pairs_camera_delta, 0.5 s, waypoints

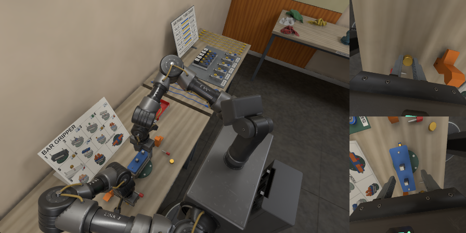R -162 181 1027, -9 64 77, 88 41 -24, 68. L -229 418 995, -9 64 76, -88 -41 24, 25. Base. Camera 1886, 9 -64 -76

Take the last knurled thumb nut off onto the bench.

R: position x=-16 y=+6 z=+2 rotation rx=+0.0 ry=-0.2 rz=+0.5 | L: position x=+1 y=+2 z=+2 rotation rx=+0.0 ry=-0.1 rz=+0.0 grip=-10 | base forward=+0 left=+0 turn_left=+0.0
